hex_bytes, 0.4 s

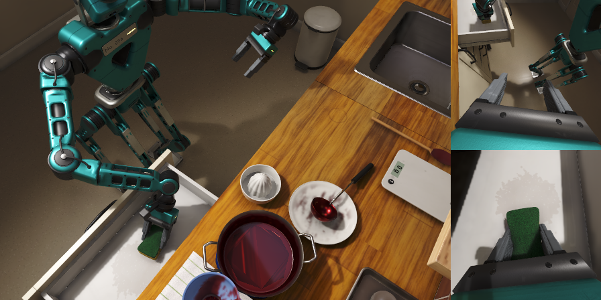R -199 1125 344, -26 75 -60, -92 1 40, 54. L 80 886 874, -63 69 -35, -49 0 87, 75. Camera 1910, 2 85 52, 100 -2 0

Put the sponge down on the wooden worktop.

7F38107F17EE81580B6FA80080080080080080033C
